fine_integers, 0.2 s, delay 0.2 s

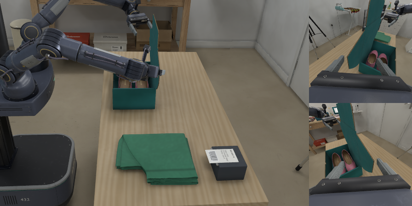R 667 -246 265, 38 82 -42, 91 -42 0, 100. L 668 222 265, 38 -82 -43, -91 -42 0, 100. Base. Camera 521 -1537 926, 11 83 -54, 99 -10 5
66729,-24563,26540,-18977,-12061,-12074,10000,66789,22156,26488,18956,-12165,12027,9991,0,0,0

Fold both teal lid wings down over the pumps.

66550,-23109,25989,-19015,-12137,-12056,6244,66576,20714,25863,18901,-12113,12084,5991,1,7,-3
